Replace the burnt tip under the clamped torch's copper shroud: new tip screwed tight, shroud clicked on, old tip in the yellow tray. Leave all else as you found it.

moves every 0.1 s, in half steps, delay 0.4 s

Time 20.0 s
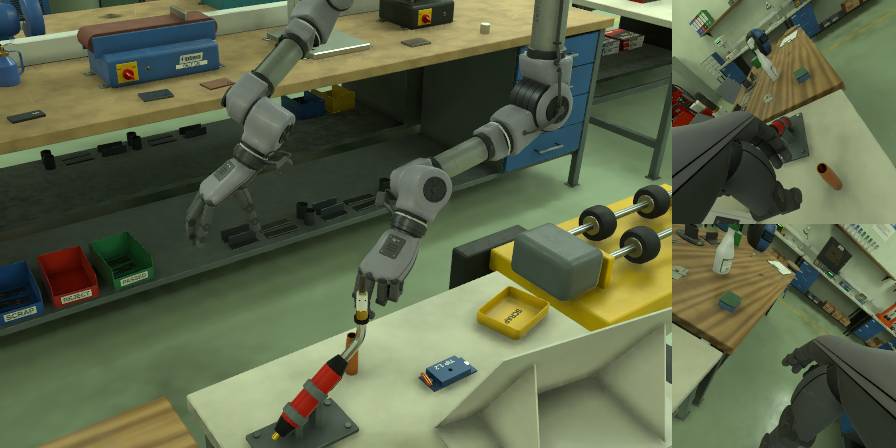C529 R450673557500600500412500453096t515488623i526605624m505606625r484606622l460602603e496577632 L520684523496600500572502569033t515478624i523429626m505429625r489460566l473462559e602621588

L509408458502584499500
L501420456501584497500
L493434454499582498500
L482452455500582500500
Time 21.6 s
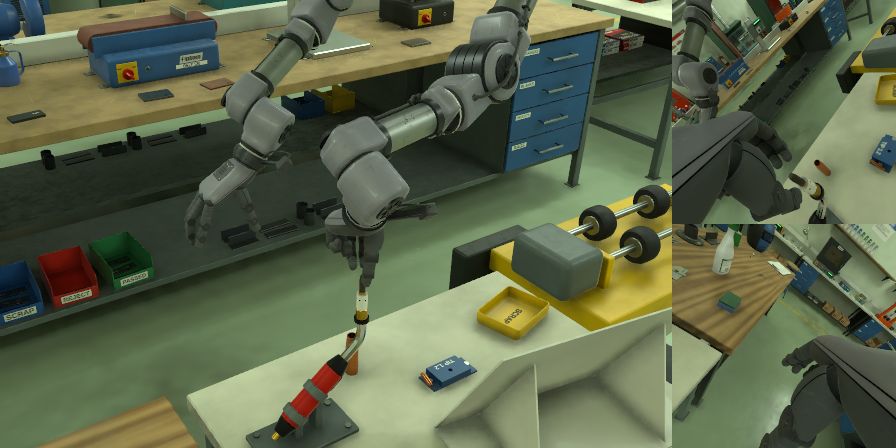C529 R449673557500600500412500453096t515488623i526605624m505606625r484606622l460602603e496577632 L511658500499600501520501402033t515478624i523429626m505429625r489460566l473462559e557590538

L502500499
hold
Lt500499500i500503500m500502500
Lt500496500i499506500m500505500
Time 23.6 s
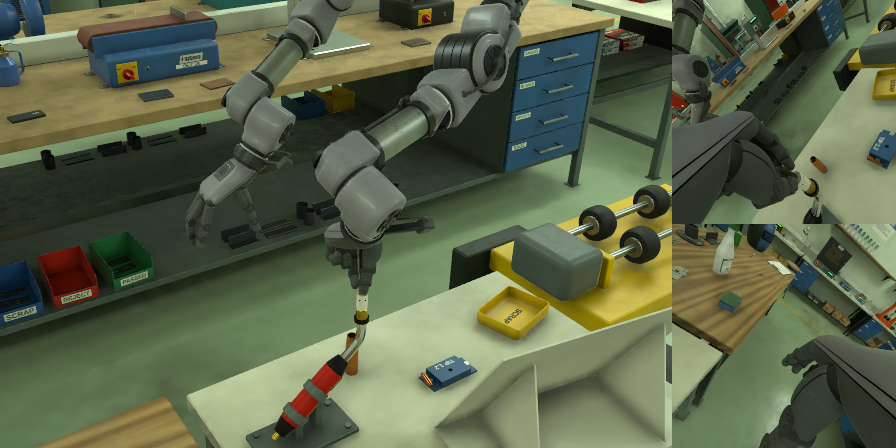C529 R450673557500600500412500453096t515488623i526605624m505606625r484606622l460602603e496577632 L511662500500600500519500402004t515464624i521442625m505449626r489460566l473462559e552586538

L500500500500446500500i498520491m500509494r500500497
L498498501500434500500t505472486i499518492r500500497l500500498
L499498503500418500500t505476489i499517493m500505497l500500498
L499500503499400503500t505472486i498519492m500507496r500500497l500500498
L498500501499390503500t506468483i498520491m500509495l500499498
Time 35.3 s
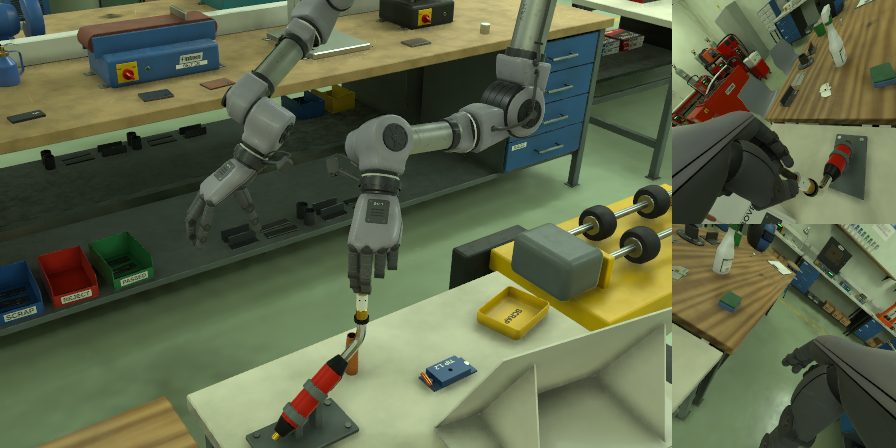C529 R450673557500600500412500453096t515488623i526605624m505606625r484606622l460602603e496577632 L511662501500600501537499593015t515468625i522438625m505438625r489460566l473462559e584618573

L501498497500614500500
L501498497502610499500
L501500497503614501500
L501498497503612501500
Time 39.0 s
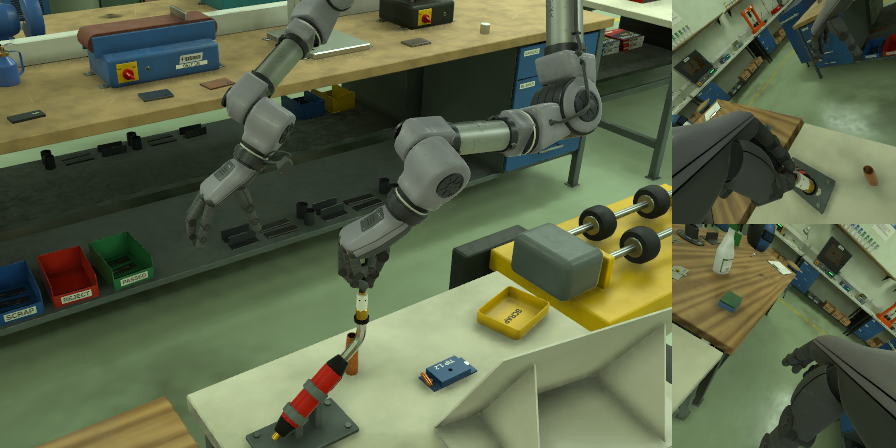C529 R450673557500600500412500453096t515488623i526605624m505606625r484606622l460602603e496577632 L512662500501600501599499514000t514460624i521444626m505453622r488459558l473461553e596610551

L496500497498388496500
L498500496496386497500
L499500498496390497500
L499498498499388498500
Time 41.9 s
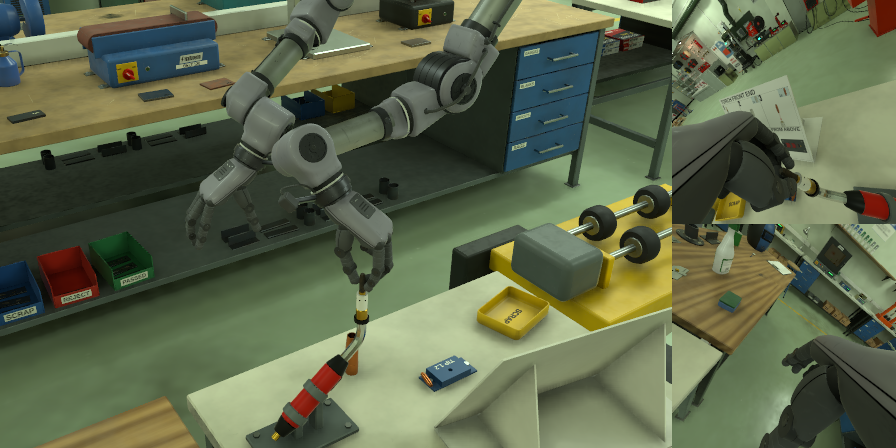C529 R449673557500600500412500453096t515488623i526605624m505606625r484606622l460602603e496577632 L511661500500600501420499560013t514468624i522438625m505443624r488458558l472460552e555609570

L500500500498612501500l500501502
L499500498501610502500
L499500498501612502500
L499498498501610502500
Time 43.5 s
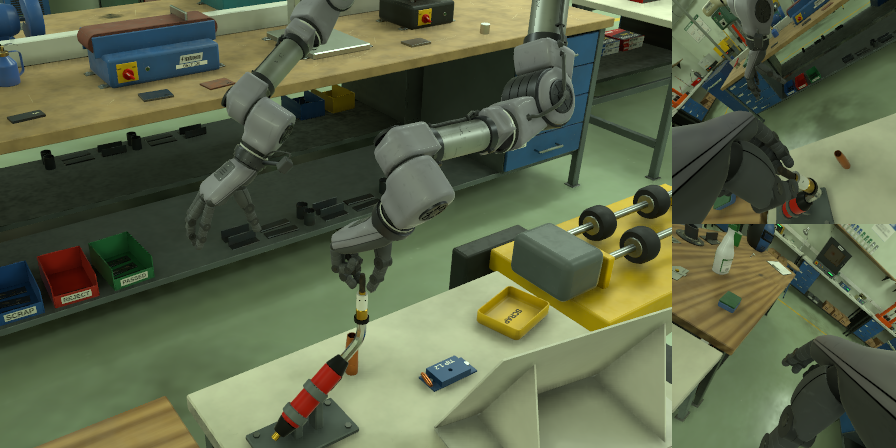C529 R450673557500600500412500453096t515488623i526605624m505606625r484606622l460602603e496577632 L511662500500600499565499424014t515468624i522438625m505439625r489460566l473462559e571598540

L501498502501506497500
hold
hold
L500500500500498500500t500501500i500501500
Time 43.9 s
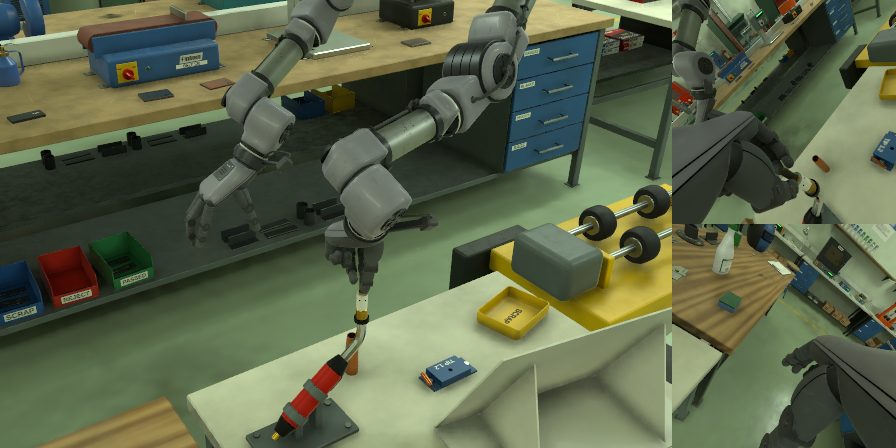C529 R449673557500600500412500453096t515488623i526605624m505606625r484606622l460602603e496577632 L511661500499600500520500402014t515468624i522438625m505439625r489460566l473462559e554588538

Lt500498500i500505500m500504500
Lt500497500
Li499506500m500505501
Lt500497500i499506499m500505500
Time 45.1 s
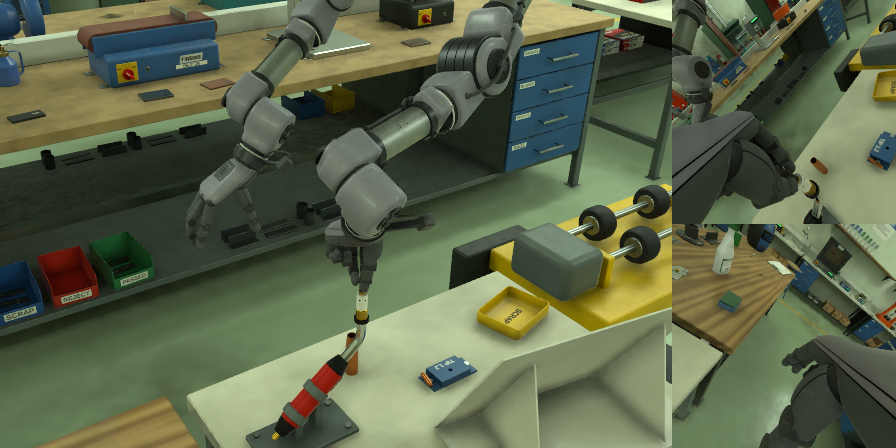C529 R449673557500600500412500453096t515488623i526605624m505606625r484606622l460602603e496577632 L511661500500600500524500403003t515464624i521445626m505447624r489460565l473462559e558591538

L498500501499390503500t505476489i498519492m500506497r500500497l500500498
L498500501499386503500m500505498r500499497l500499498
L498500501499388503500
L498500501499388503500r500499498l500499498
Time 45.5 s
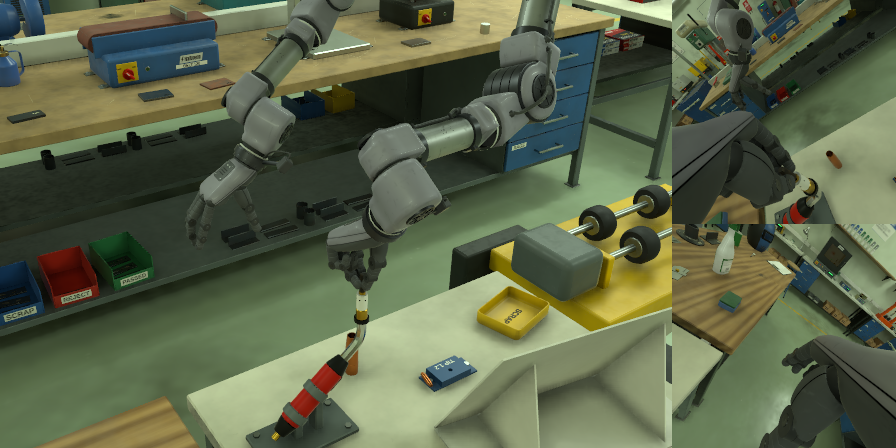C529 R450673557500600500412500453096t515488623i526605624m505606625r484606622l460602603e496577632 L511661500502600500578498437000t514461623i521445626m505452622r489460561l473462556e583603543

L498500501498388501500
L497500499497390499500t506476489r500499498l500499498
L497500499497388499500
L499500498497390499500
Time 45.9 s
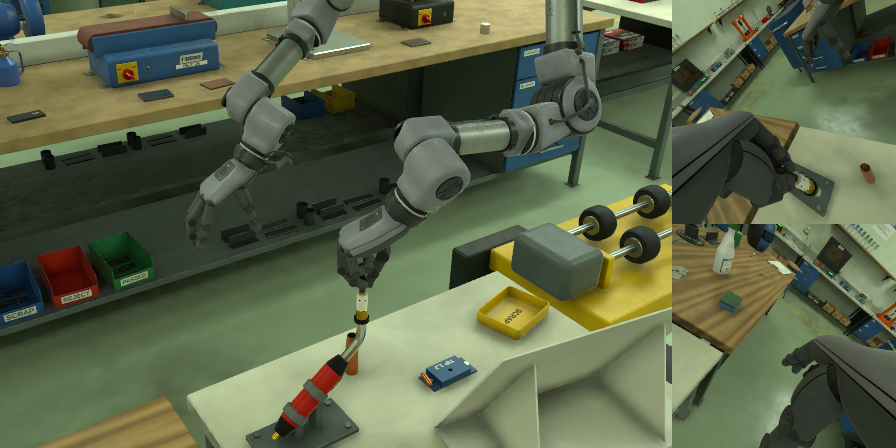C529 R450673557500600500412500453096t515488623i526605624m505606625r484606622l460602603e496577632 L511661500501600501598499517000t514461623i521445626m505453622r488459558l473462553e597612556

L499500498498386496500m500503499l500499499
L499500498498388496500
L499500498498386496500
L499500498498390496500
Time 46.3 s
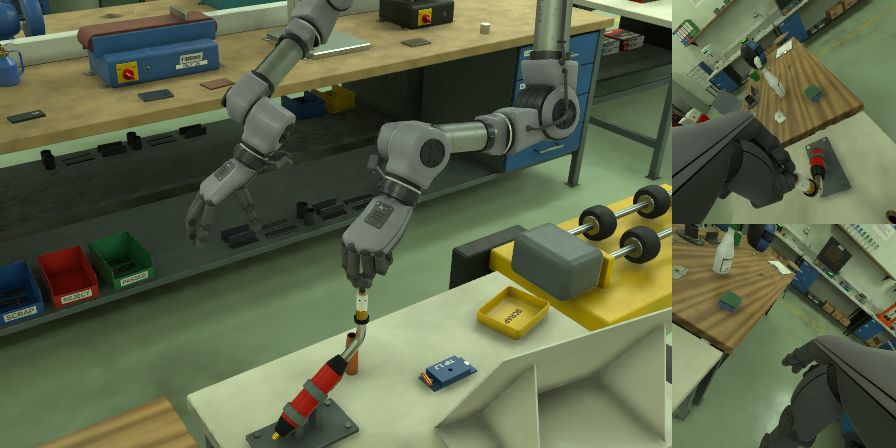C529 R450673557500600500412500453096t515488623i526605624m505606625r484606622l460602603e496577632 L511661501499600501562499578000t514461623i521445626m505454622r488458556l472461551e591617569

L500500500500390496500
L500500500501390497500
L500500500501388497500
L502500499503390496500
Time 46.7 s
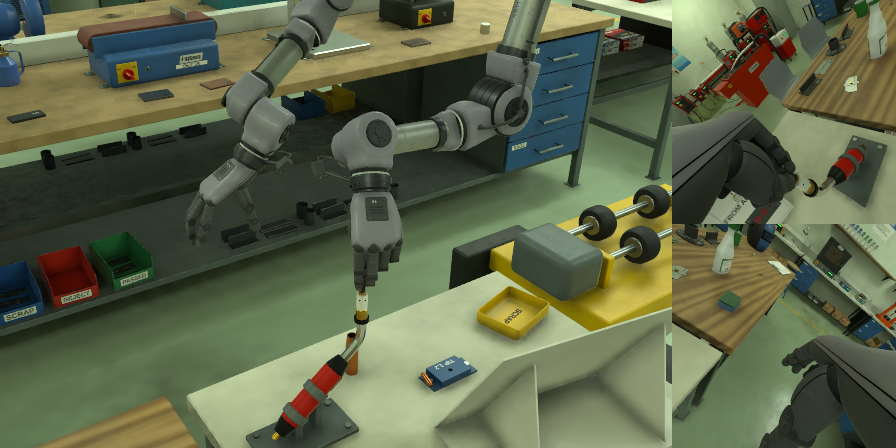C529 R450673557500600500412500453096t515488623i526605624m505606625r484606622l460602603e496577632 L511661501499600500471499596000t514461623i521446626m505454622r488458556l472460551e566615575

L502498499503398496500t507475489i498519491m500502499r500499500
L502498499502408499500
L503498501502436499500
hold
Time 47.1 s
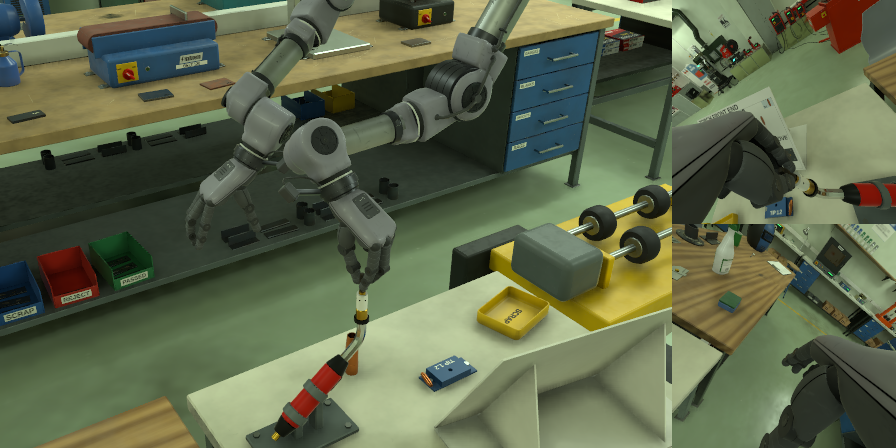C529 R450673557500600500412500453096t515488623i526605624m505606625r484606622l460602603e496577632 L511661500499600499410499543000t514461623i521445626m505454622r488458556l472460551e547601564

hold
L503500501502498499500t506480492i499516493m500500499
Lt503491497i499507497m500500499
Lt499500500i500499500m500499500
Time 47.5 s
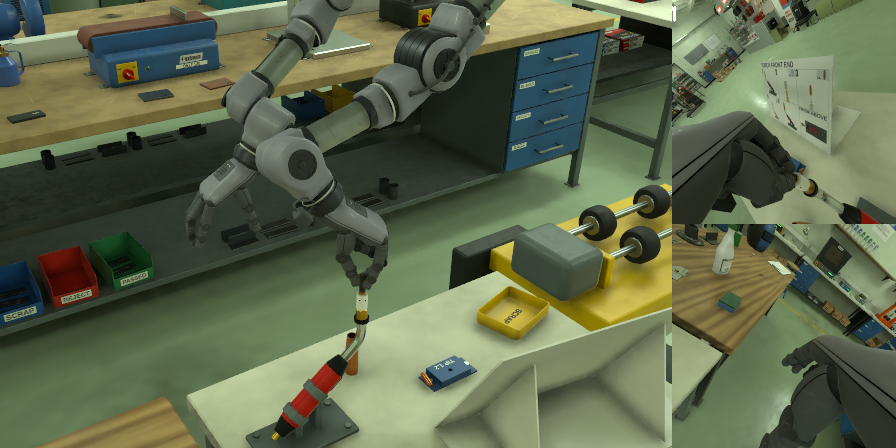C529 R449673557500600500412500453096t515488623i526605624m505606625r484606622l460602603e496577632 L511661500499600499401499488000t514461623i521445626m505454623r488457556l472460551e537587555

L501500502502508499500t499500500
L500500500502540499500t500500499i500499500m500499501
L500500500500576500500t500500499m500498501
L503500501500594500500t500502499i500499499m500497500
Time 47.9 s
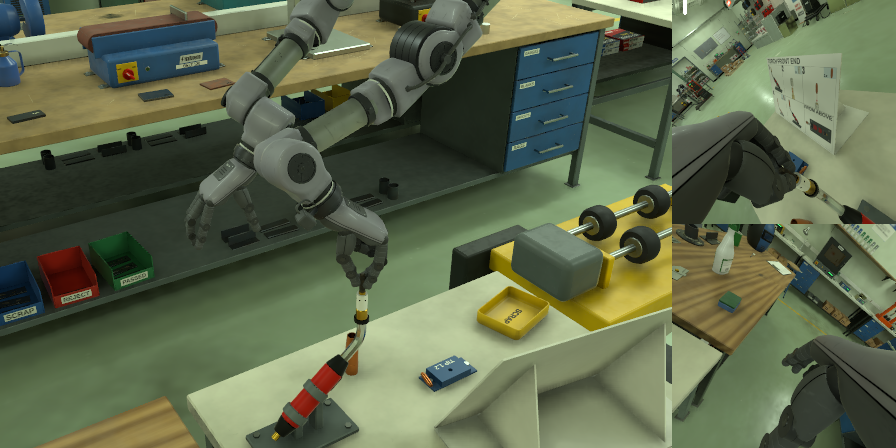C529 R449673557500600500412500453096t515488623i526605624m505606625r484606622l460602603e496577632 L511661500500600499401500486000t514462624i521445626m505453622r488457556l472460551e537587554

L502500499500606500500t500506500i501495499m500490501r500501501l500501501
L500500500500610500500t501507501i501494499m500484502r500501505l500501504
L502500499498612501500t501504501m500483503r500501505l501503505
L502500499498610501500t501500501i500499500m500490502r500501505l501502506
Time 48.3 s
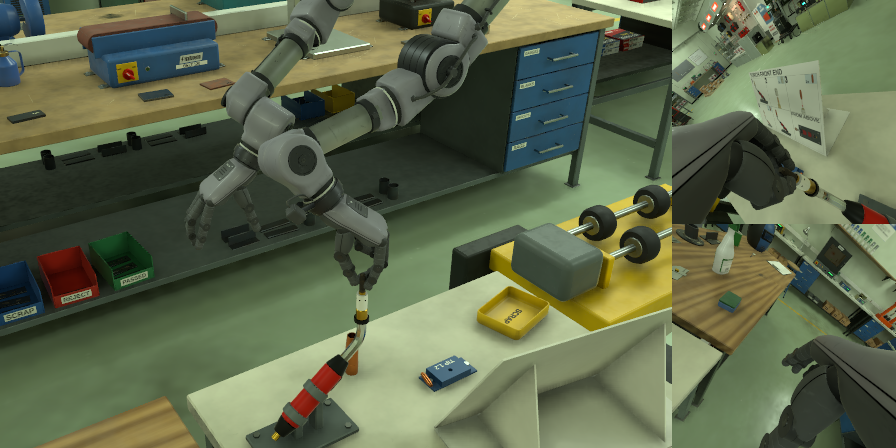C529 R450673557500600500412500453096t515488623i526605624m505606625r484606622l460602603e496577632 L511661501500600500403500525001t514464623i521442626m505453622r488457556l472460551e546601564

L500500500498610501500i500501500m500499501r500501505l500501505
L500500500500614500500m500503500r500501504
L500500500500612500500t500499500m500503500r500501503
L499498498499610503500r500501502l500500501
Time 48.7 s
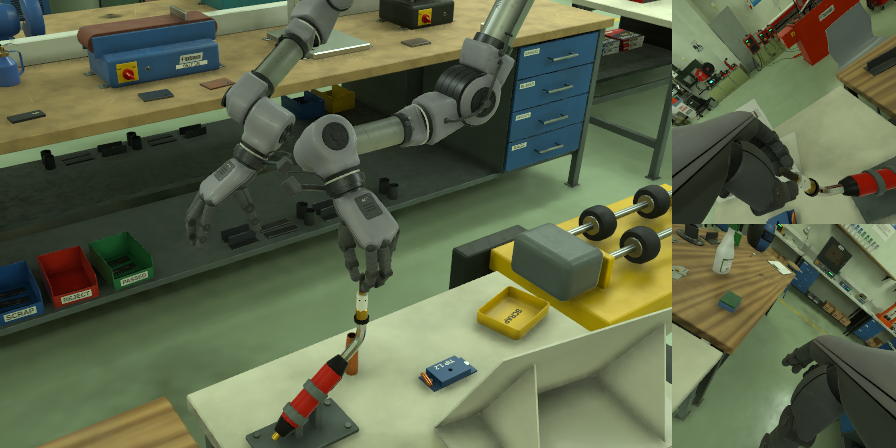C529 R450673557500600500412500453096t515488623i526605624m505606625r484606622l460602603e496577632 L511661501500600501453499588018t515470624i522437625m505437624r488458560l473462555e566615575

L499500498501612502500
L500500500501612502500
L500498500502610504500
L499498498503610501500
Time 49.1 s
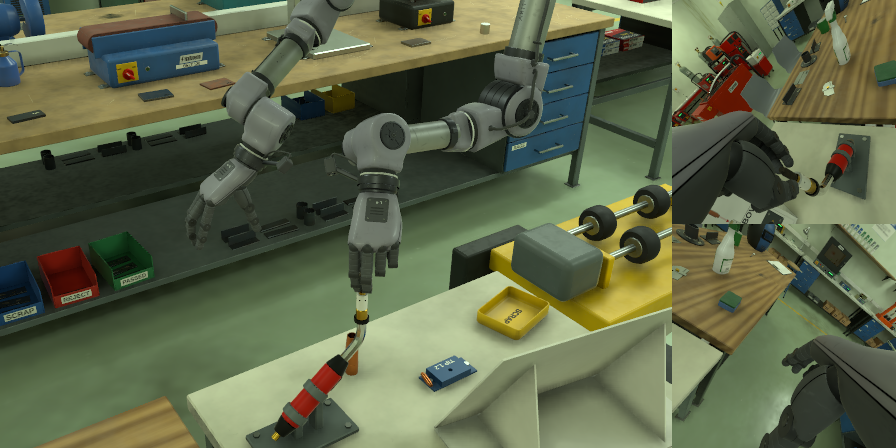C529 R450673557500600500412500453096t515488623i526605624m505606625r484606622l460602603e496577632 L511661501501600500535499594015t515468624i522438625m505438625r489459565l473462559e586618573

L499498498503612501500
L497498499504610503500
L499498498503610501500
L499498498503612501500
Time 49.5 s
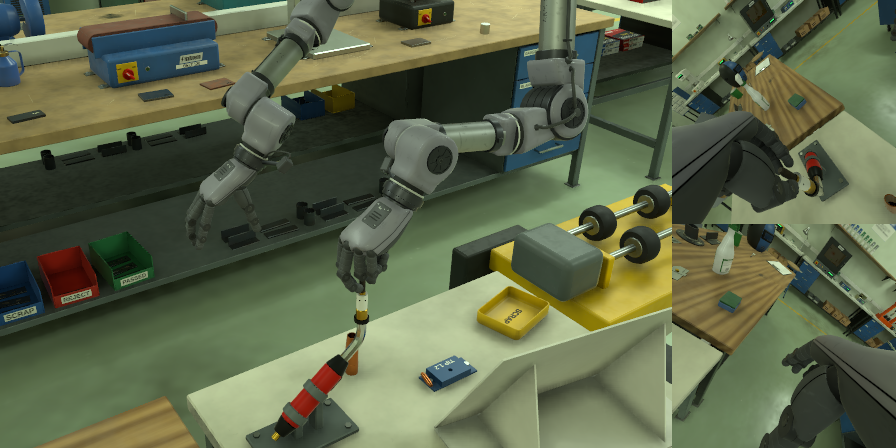C529 R450673557500600500412500453096t515488623i526605624m505606625r484606622l460602603e496577632 L511661501501600499589499546015t515468624i522438625m505438625r489460566l473462559e596615561

L497496499503610501500
L497496499503606501500
L498496501504594498500
L497498504504582498500
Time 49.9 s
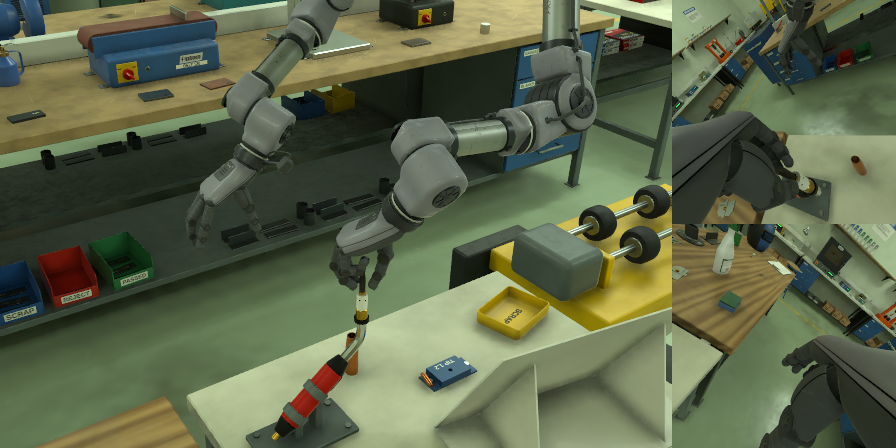C529 R450673557500600500412500453096t515488623i526605624m505606625r484606622l460602603e496577632 L511662500501600499593498463015t515468624i522438625m505438625r489460566l473462559e590606545

L497496504502552499500
L499496503501520497500
hold
L499498503
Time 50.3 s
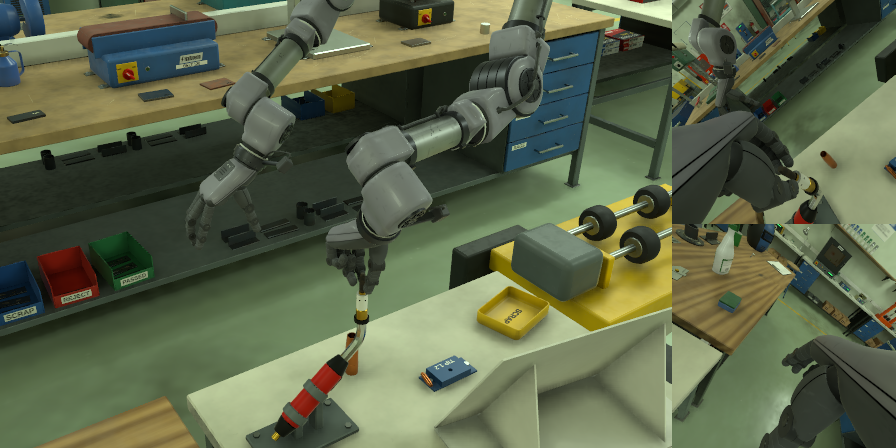C529 R450673557500600500412500453096t515488623i526605624m505606625r484606622l460602603e496577632 L511662500499600499535500406015t515468624i522438625m505438625r489460566l473462559e558590538

hold
hold
Lt500499500
L500500500500498500500t500496500i500504500m500504500
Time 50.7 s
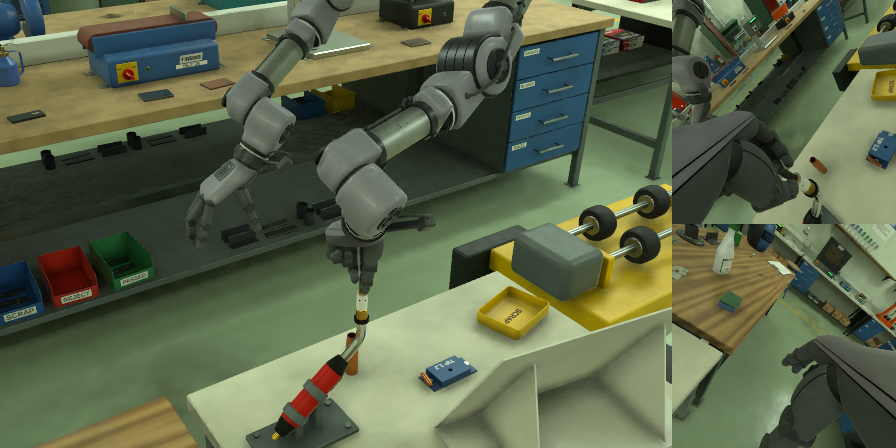C529 R450673557500600500412500453096t515488623i526605624m505606625r484606622l460602603e496577632 L511661500500600500519500402015t515468624i522438625m505438625r489460566l473462559e554587538

hold
L500500500500502500500t500496500i500504500m500504500
Lt500496500i500504500m500504500
Lt500501500i500504500m500504500
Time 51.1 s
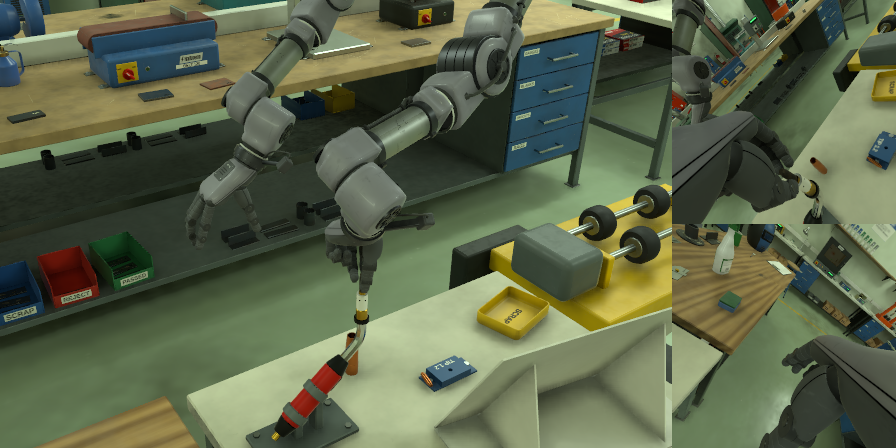C529 R450673557500600500412500453096t515488623i526605624m505606625r484606622l460602603e496577632 L511661501500600500520500402013t515467624i522439625m505439625r489460566l473462559e554588538

Li500504500m500504500
L500502500500494500500i500499500m500504500
L499502498500464500500t501494498i500502499m500501499
L501502497500434500500t501487496i500505498m500503498r500500498l500500498
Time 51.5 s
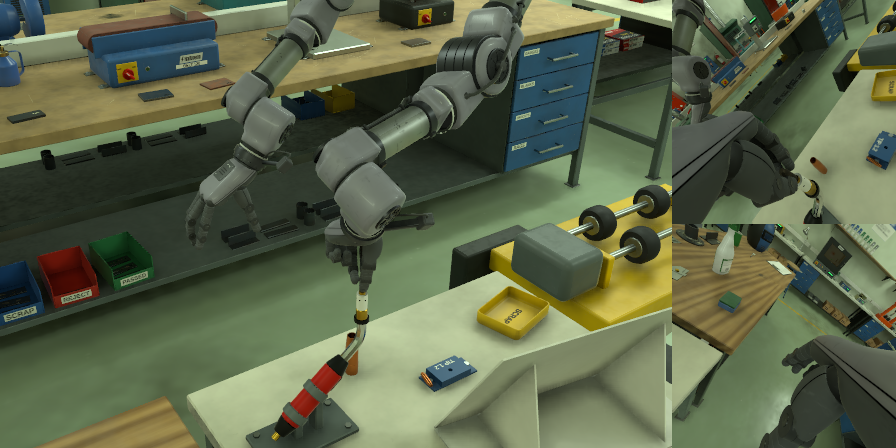C529 R450673557500600500412500453096t515488623i526605624m505606625r484606622l460602603e496577632 L511661500500600500519500402006t515464625i521443625m505444625r489460566l473462559e554587538

L503500501500416500500t502481494i499510497m500505497r500500497
L501500502499402503500t503478492i499513495m500508496l500500497
L501500502499390503500t504477491i499515494m500507496r500500497
L499500503501386502500t505476489i499516493m500506496r500500497l500500498
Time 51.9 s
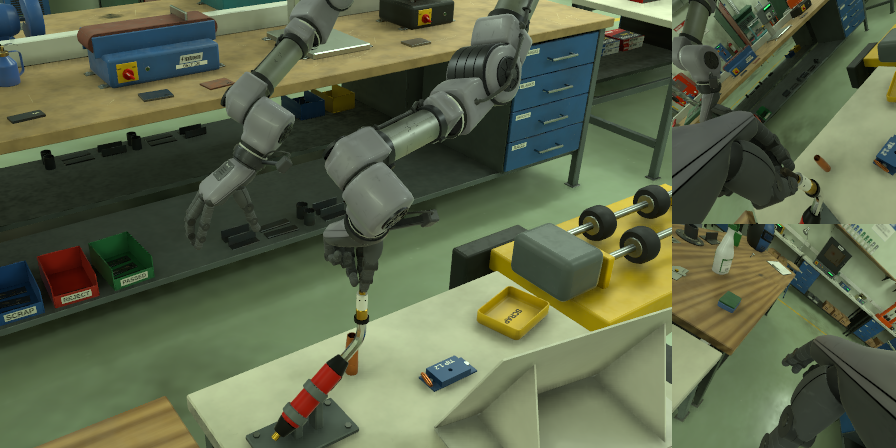C529 R450673557500600500412500453096t515488623i526605624m505606625r484606622l460602603e496577632 L511661500501600500543499410002t515463624i521444625m505448624r489460566l473462559e564594539

L497500504499386503500i499517492m500503498l500500498
L496500502499390503500t506475488i499518492m500504498r500500497l500500498
L496498502499388503500t506475489m500504499l500500498
L496498502497388504500
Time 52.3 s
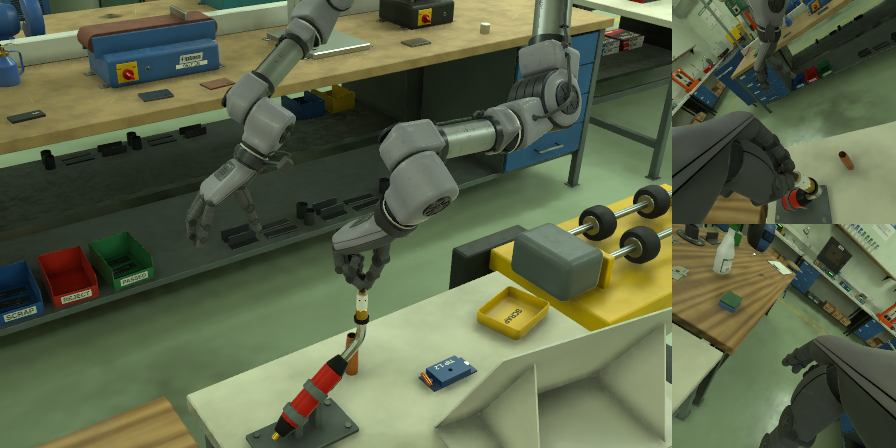C529 R450673557500600500412500453096t515488623i526605624m505606625r484606622l460602603e496577632 L512661500502600500595498467000t513460623i521444626m505453622r489460562l473462556e590606545

L496500500496386502500r500499498l500499498
L497500499498388501500
L497498499497388499500t506475489m500506496r500499498
L497498499497388499500
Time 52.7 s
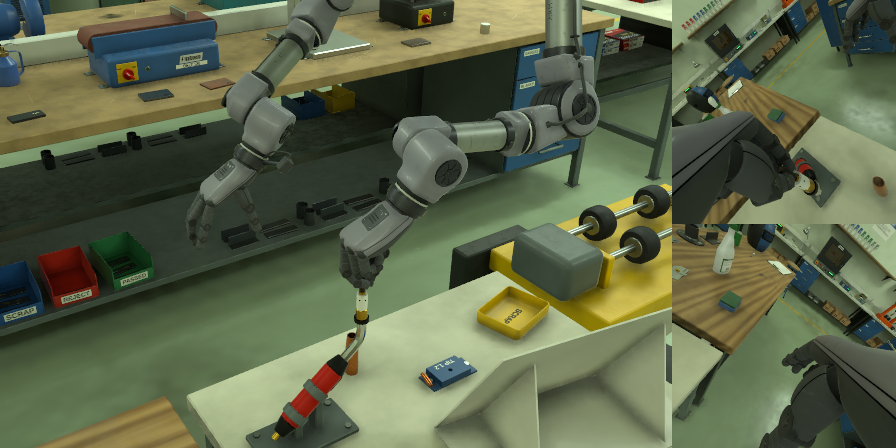C529 R450673557500600500412500453096t515488623i526605624m505606625r484606622l460602603e496577632 L512661501501600501588499548000t513460623i521444625m505453622r489460559l473462554e596614561

L496500497499388498500r500499499l500499499
L498500496499386498500
L499498498498388496500
L499498498498386496500
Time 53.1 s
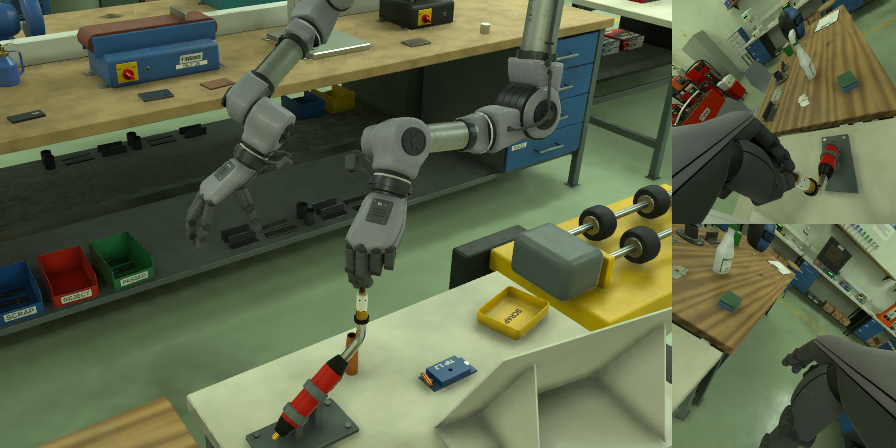C529 R449673557500600500412500453096t515488623i526605624m505606625r484606622l460602603e496577632 L511661501499600501522499597000t514460624i521444625m505453622r488459557l473461552e581618575

L501496497499388498500
L501496497499386498500
L501494497501386497500
L501494497501390497500
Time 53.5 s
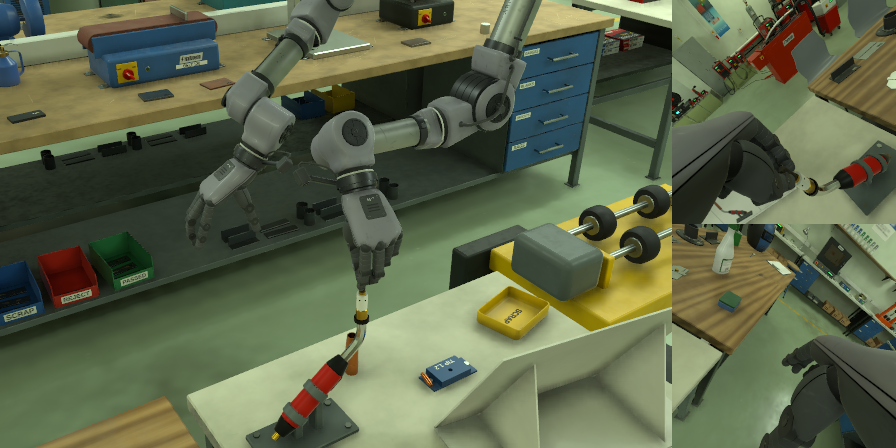C529 R449673557500600500412500453096t515488623i526605624m505606625r484606622l460602603e496577632 L511661501499600501442499582000t514460624i521444625m505454622r488458556l472461551e560612573

L504492498501404497500
L504492500501450497500
L504492500502486499500
Lt507474488r500499499l500499499
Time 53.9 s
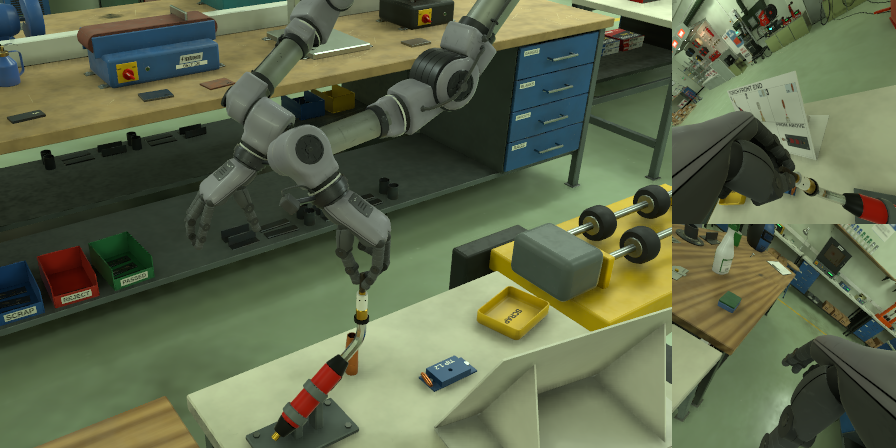C529 R449673557500600500412500453096t515488623i526605624m505606625r484606622l460602603e496577632 L511661501499600500402499520000t514460624i521444625m505454622r488458556l472461551e546601564

hold
L502494499t504484494i499511496m500502499
L502494499501498497500t500497499i500502499m500499500r500501501l500501501
Lt499500500i500499500
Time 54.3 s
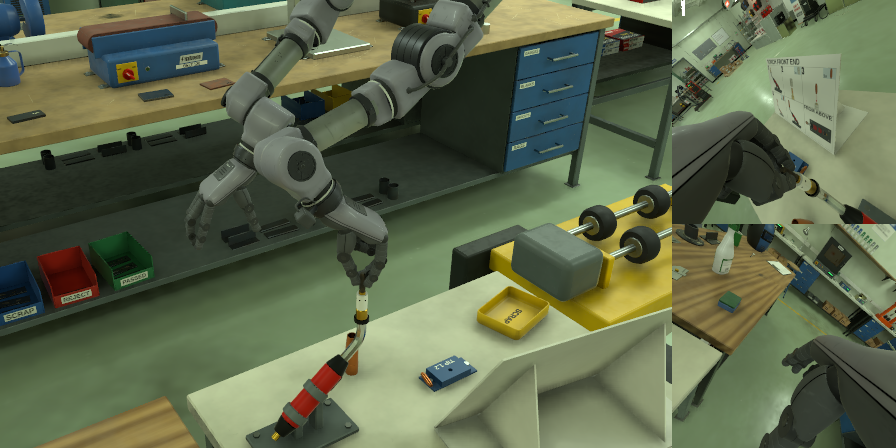C529 R449673557500600500412500453096t515488623i526605624m505606625r484606622l460602603e496577632 L511661501499600500401499487000t515461624i521444625m505455621r488458556l472460551e537588555

L502496499500500500500t499500500m500498500
L502498499500518500500t500500499i500499500
L501504497500560500500t500500499m500498500
L500508500500594500500t500503499i500496500m500495501
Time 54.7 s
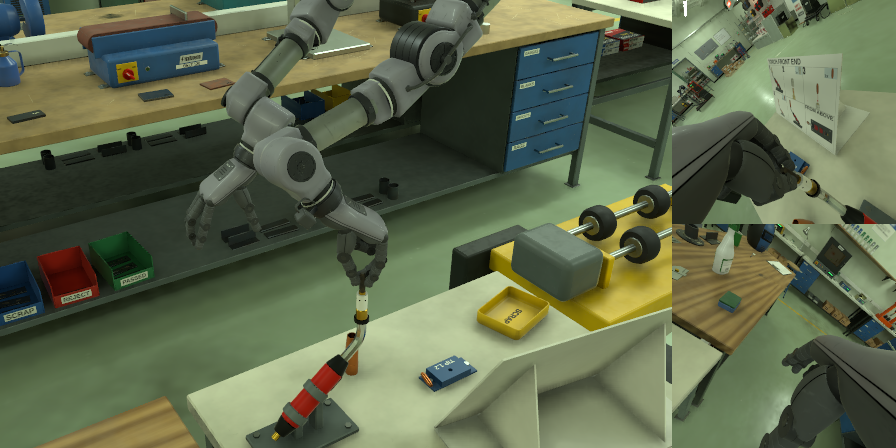C529 R449673557500600500412500453096t515488623i526605624m505606625r484606622l460602603e496577632 L511660501500600500401500486000t515463625i521444626m505455621r488458556l472460551e537587554

L502506499500606500500t500505500i501495500m500487503r500501504l500501503
L502502499498608501500m500483504r500501505l500501505
L500500500498614501500t501502501i500499500m500486504r500501505
L501502502500614500500m500495502r500501505l500501505
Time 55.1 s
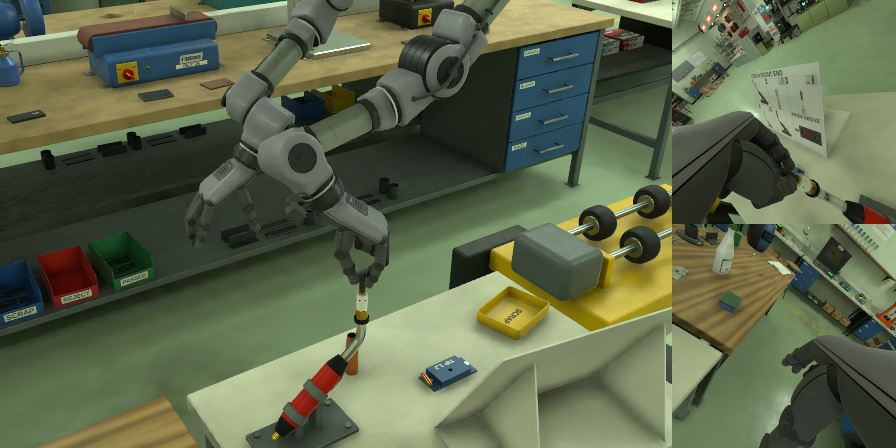C529 R449673557500600500412500453096t515488623i526605624m505606625r484606622l460602603e496577632 L511660500500600500401500517001t514464624i521442626m505454620r488458556l472461551e541593558

L500500500500614500500t500499500m500501501r500501505
L499500498499612503500t500499500
L500500500499612503500l500500501
L500500500499612503500
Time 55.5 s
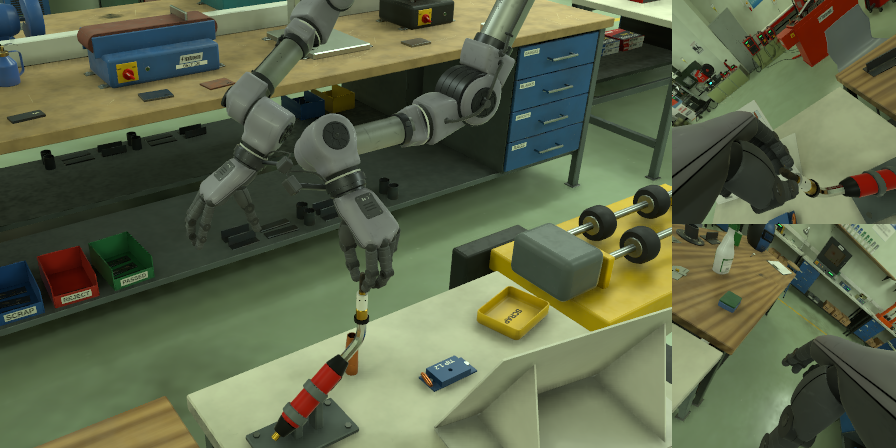C529 R450673557500600500412500453096t515488623i526605624m505606625r484606622l460602603e496577632 L511661501501600501454499589017t515469625i522438626m505436625r489460562l473462557e563613574

L499500498501610502500
L499500498501612502500
L499500498501612502500
L500500500502612504500
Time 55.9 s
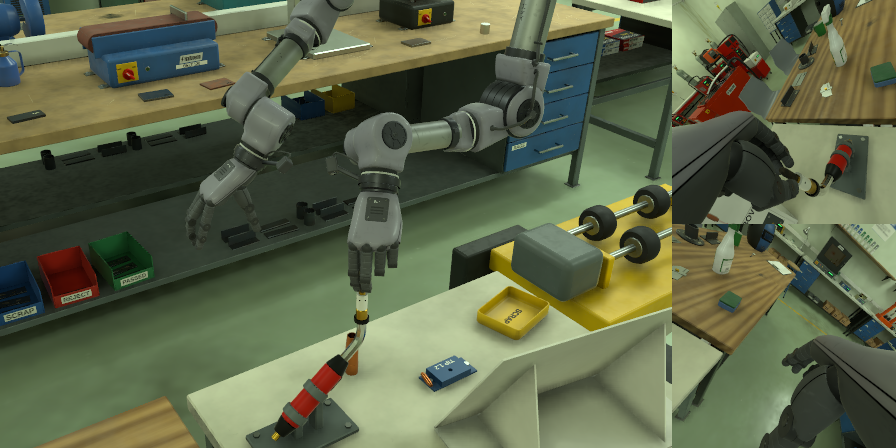C529 R450673557500600500412500453096t515488623i526605624m505606625r484606622l460602603e496577632 L511661501501600500537500593014t515468625i522438626m505438625r489460566l473463559e584618574

L499498498504612503500
L499498498503610501500
L497498499503612501500
L499498498503612501500
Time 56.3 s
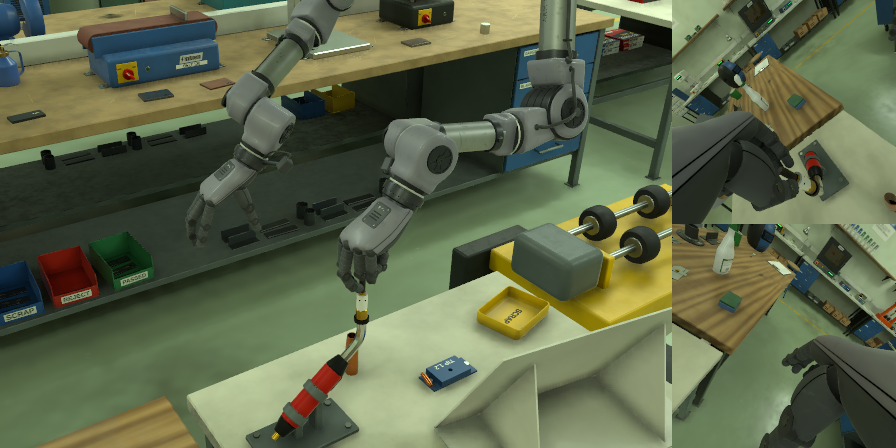C529 R450673557500600500412500453096t515488623i526605624m505606625r484606622l460602603e496577632 L511661501502600499590499544014t515468625i522438626m505438625r489460566l473462559e595615563

L499496498504612500500
L497496499504610500500
L496498502504596500500
L496498502502586499500
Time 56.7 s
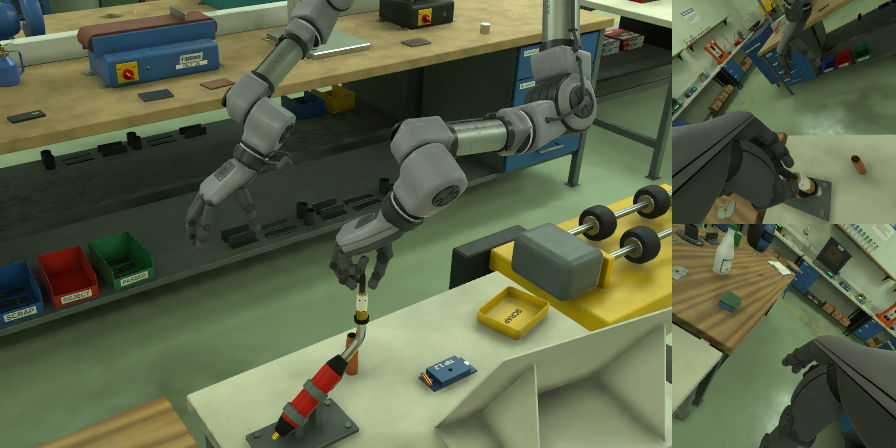C529 R450673557500600500412500453096t515488623i526605624m505606625r484606622l460602603e496577632 L511661500501600498588498453014t515468625i522438626m505438625r489460566l473462559e587605544

L497496504502562499500
L497494504503530496500
L501498502501508497500
hold
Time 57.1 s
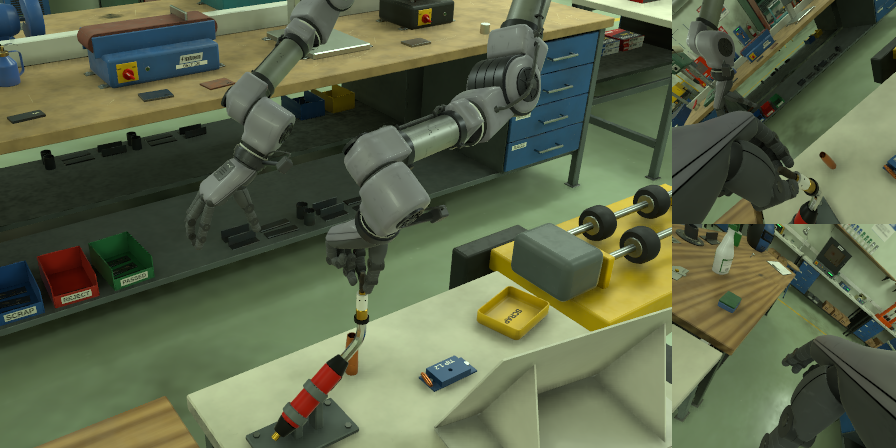C529 R449673557500600500412500453096t515488623i526605624m505606625r484606622l460602603e496577632 L511661500499600499539500408014t515468625i522438626m505439625r489460566l473462559e567596539

hold
hold
Lt500496500i500504500m500504500
L501500502500498500500t500495500i499506500m500505500
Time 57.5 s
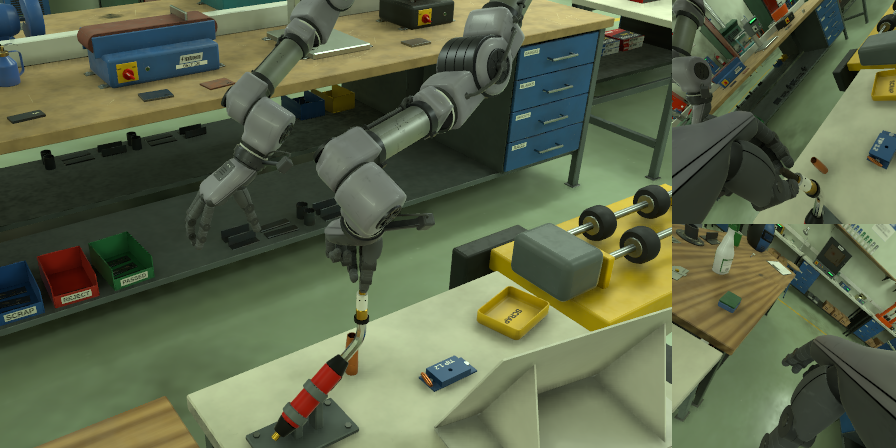C529 R450673557500600500412500453096t515488623i526605624m505606625r484606622l460602603e496577632 L511661500500600500519500402014t515468625i522438626m505439625r489460566l473462559e554588538

Lt500494500i499506500m500505500
L500500500500502500500t500498500i499506500m500505500
Lt500500499i499506500m500505500
Li500502499m500505500
L500502500t501491498i500505498m500502499
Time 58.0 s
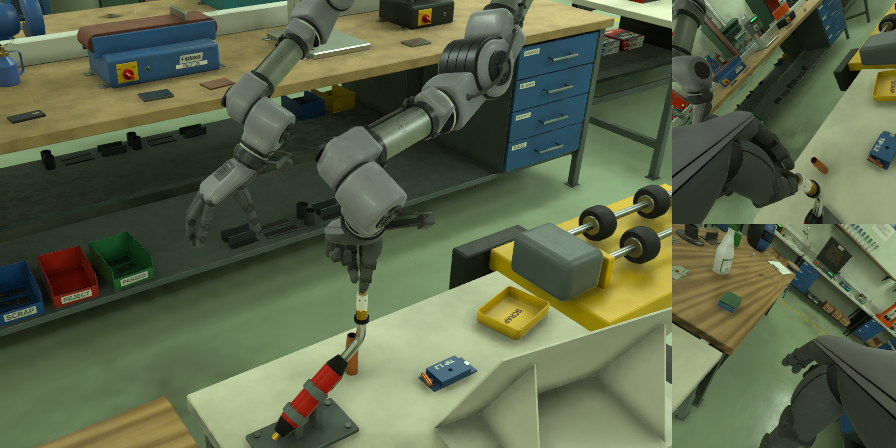C529 R450673557500600500412500453096t515488623i526605624m505606625r484606622l460602603e496577632 L511661500500600500520500402007t515465625i521443626m505443625r489460566l473462559e555588538

L500502500500494500500t502484495i499507496m500503497r500500497l500500498
L501500497500464500500t502478493i499508496m500505496
L499500498500434500500t502480493i499510495r500500497l500500497
L500500500500416500500t502483494i499512495m500504498r500500497
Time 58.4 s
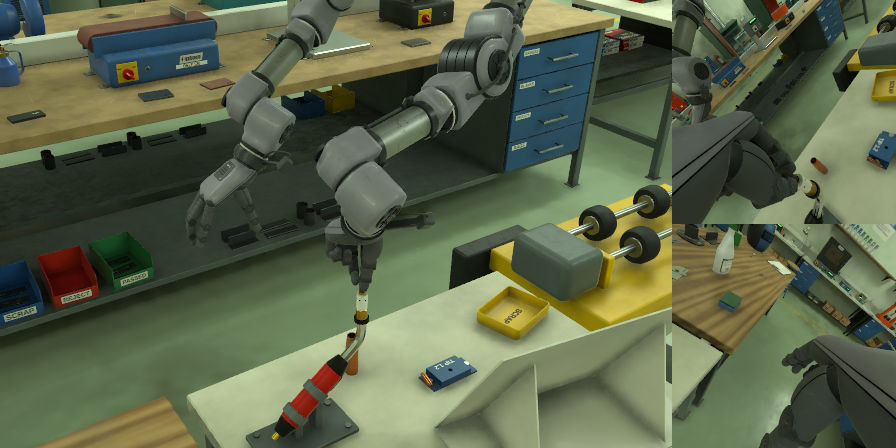C529 R450673557500600500412500453096t515488623i526605624m505606625r484606622l460602603e496577632 L511661501500600500519500402003t515465624i521446626m505448625r489460566l473462559e554588538

L498500501501402502500t503483494i499514495r500500497l500500498
L498500501499392503500r500500497l500500498
L499500503499388503500r500499497l500500498
L498500501499388503500
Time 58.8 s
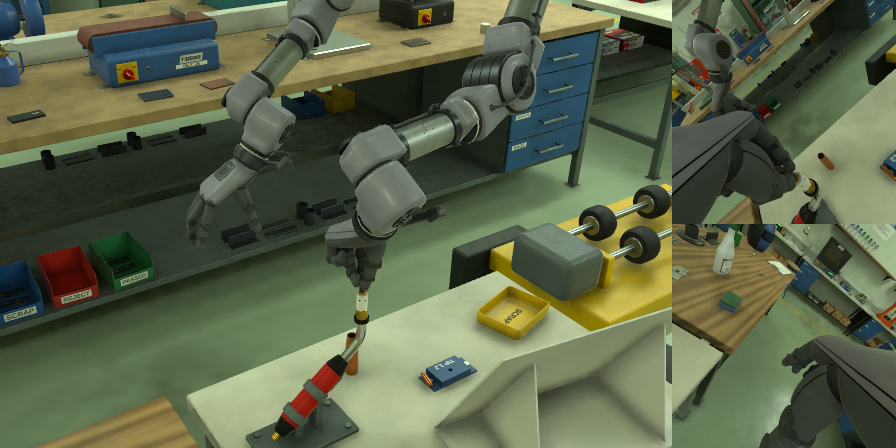C529 R450673557500600500412500453096t515488623i526605624m505606625r484606622l460602603e496577632 L511661500501600499558499419000t514461624i521444626m505449624r489460562l473462556e571598540

L498500501499390503500m500503499r500499498l500499498
L498500501498390501500
L497500499498388501500t504482494r500499498l500499498
L497500499498386501500
